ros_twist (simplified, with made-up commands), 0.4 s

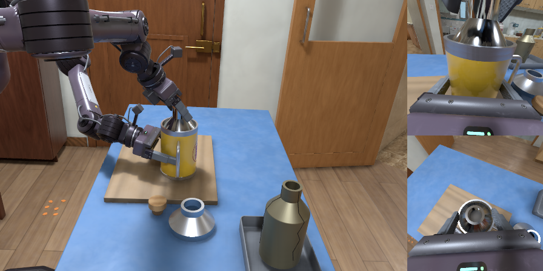R 572 -9 210, 54 24 -81, 40 -92 0, 76. L 574 -8 84, 92 -34 -21, -34 -94 0, 102. Base. Camera 450 -925 613, 18 87 -46, 98 -18 5

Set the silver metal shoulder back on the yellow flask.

right_twist: {linear: {x: -0.013, y: -0.012, z: 0.044}, angular: {x: -0.02, y: 0.02, z: 0.02}}
right_gripper: {position: 0.076}
left_twist: {linear: {x: 0.000, y: 0.000, z: 0.000}, angular: {x: 0.00, y: 0.00, z: 0.00}}
left_gripper: {position: 0.092}
cmd_vel: {linear: {x: 0.000, y: 0.000}, angular: {z: 0.000}}
